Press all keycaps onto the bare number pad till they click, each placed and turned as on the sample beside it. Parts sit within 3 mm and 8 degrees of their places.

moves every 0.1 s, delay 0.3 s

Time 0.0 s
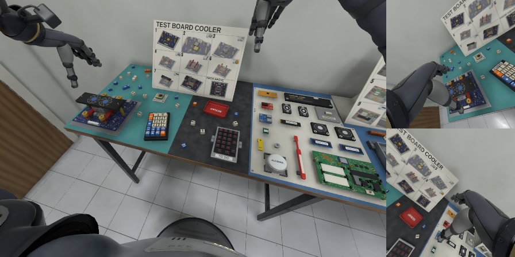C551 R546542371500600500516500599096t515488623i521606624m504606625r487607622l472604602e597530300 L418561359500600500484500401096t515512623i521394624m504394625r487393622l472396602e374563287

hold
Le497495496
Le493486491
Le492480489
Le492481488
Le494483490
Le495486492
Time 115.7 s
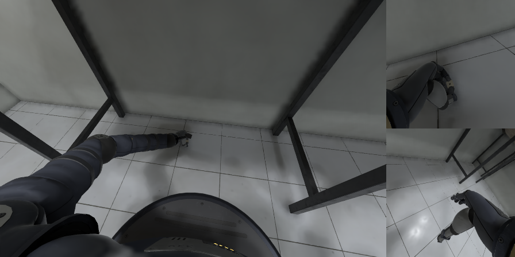C551 R675580221500600500592500538096t515488623i521606624m504606625r487607622l472604602e595546157 L493692380537593500499500400004t518468606i518440608m506457568r491460561l479460555e428599313

L489474493499501500500e474480504
L484472487499503500500e467476502
L477471480500505501500m500499499r500499499l500499499e460475496
L471471474500506501500e456473491
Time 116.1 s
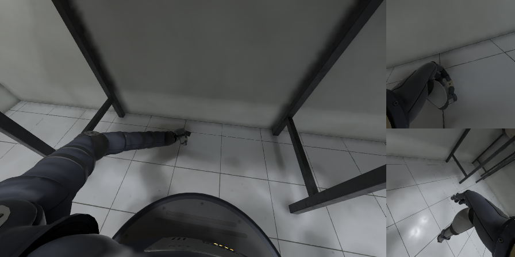C551 R675580221500600500592500538096t515488623i521606624m504606625r487607622l472604602e595546157 L491685379537593500499500400004t518468606i518440608m506457565r490460558l478460553e423595313

L466471471500507502500
L464472468500507504500m500499499r500498499
L463473466500507504500
L462475465500508504500
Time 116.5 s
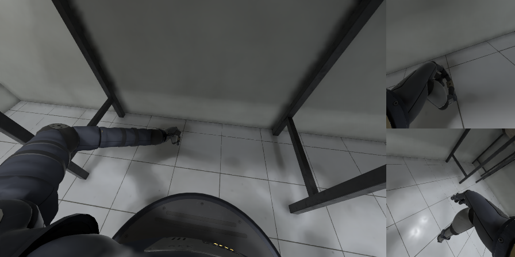C551 R675580221500600500592500538096t515488623i521606624m504606625r487607622l472604602e595546157 L480673370536593498492501400005t518468606i518440608m506456563r490459557l478459552e406585312

L462476464500508504500
L462477465500508504500
L462477465500508504500
L461477465500507504500
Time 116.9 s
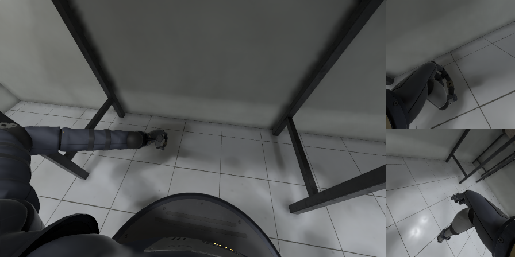C551 R675581221500600500592500538096t515488623i521606624m504606625r487607622l472604602e595546157 L463661355529595495482501402005t518468606i518440608m506455563r490457556l478458551e388573303

L461476465501507504500
L460477466501507505500
L460478466501508505500
L460478467501508504500
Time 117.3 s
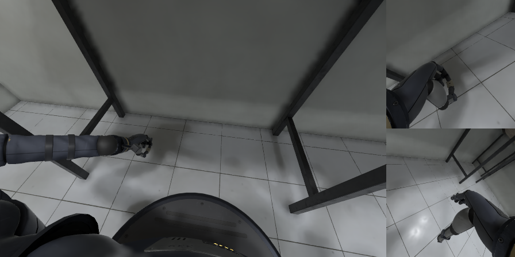C551 R675581221500600500592500538096t515488623i521606624m504606625r487607622l472604602e595546157 L446651340523597493471500404005t518468606i518440608m506455562r490457556l478458551e373561287

L460478468501507503500e490486434
L459478469501507504500e497483436
L457479470501508504500e502478443
L455479471501508504500e506475447
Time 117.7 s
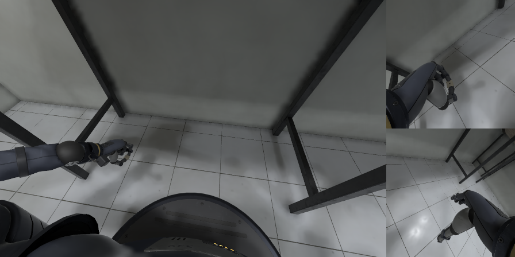C551 R675580221500600500592500538096t515488623i521606624m504606625r487607622l472604602e595546157 L429641325516599494461500408005t518468606i518440608m506455562r490457556l478458551e364552262

L454480472502508504500e510481448
L454479473502508504500e514494449
L454480474502508504500
L454480475502508503500
